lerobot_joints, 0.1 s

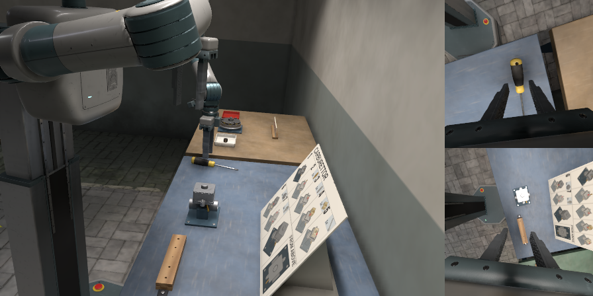R joints 101 19 -76 125 -70 99 -151, 400 -27 404, -1 -2 -100, 99 -17 0, 56. L joints 76 89 -116 133 -120 62 55, 305 458 61, 0 -1 -100, -5 100 -1, 50. Torso joints 821. Base. Camera 743 -910 660, -25 90 -37, 96 29 6
{"right_j1.pos": 101.2, "right_j2.pos": 18.8, "right_j3.pos": -75.5, "right_j4.pos": 125.1, "right_j5.pos": -70.2, "right_j6.pos": 99.4, "right_j7.pos": -151.1, "right_grip.pos": 44, "left_j1.pos": 75.5, "left_j2.pos": 89.3, "left_j3.pos": -115.9, "left_j4.pos": 133.2, "left_j5.pos": -120.1, "left_j6.pos": 61.7, "left_j7.pos": 54.6, "left_grip.pos": 39, "t1.pos": 821.0, "forward.pos": 0.0, "left.pos": 0.0, "turn_left.pos": 0.0}

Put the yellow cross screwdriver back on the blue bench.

{"right_j1.pos": 101.2, "right_j2.pos": 18.8, "right_j3.pos": -75.5, "right_j4.pos": 125.1, "right_j5.pos": -70.3, "right_j6.pos": 99.4, "right_j7.pos": -151.1, "right_grip.pos": 44, "left_j1.pos": 79.7, "left_j2.pos": 93.8, "left_j3.pos": -109.7, "left_j4.pos": 137.7, "left_j5.pos": -112.4, "left_j6.pos": 69.6, "left_j7.pos": 50.8, "left_grip.pos": 39, "t1.pos": 820.9, "forward.pos": 0.0, "left.pos": 0.0, "turn_left.pos": 0.0}
